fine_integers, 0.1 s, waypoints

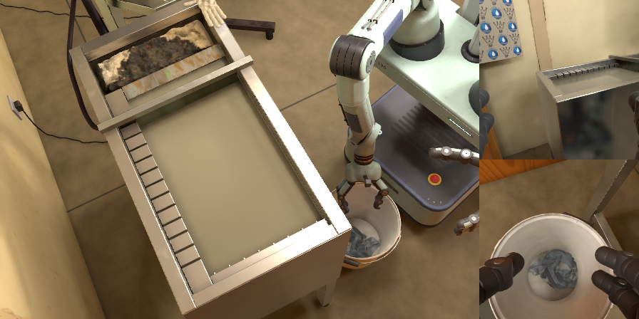R 489 57 420, 33 38 -86, 77 -64 1, 80, tips 0 -52 176, 15 51 178, -15 50 178. L 523 282 1004, 84 -53 -7, -54 -84 -5, 152, tips 0 92 177, 15 -91 178, -15 -91 178. Camera 1097 413 2170, -22 -39 -90, -76 65 -10
48902,5714,42006,-25708,-12050,-7037,7992,0,-5184,17626,1517,5074,17801,-1517,5041,17812,52275,28177,100393,19772,-6231,18711,15230,0,9205,17655,1517,-9065,17799,-1517,-9065,17799

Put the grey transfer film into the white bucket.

48874,5759,43397,-25625,-12042,-7109,7988,0,-5194,17622,1517,5114,17788,-1517,5085,17809,52277,28166,100385,19785,-6226,18705,15230,0,9206,17655,1517,-9066,17798,-1517,-9065,17798
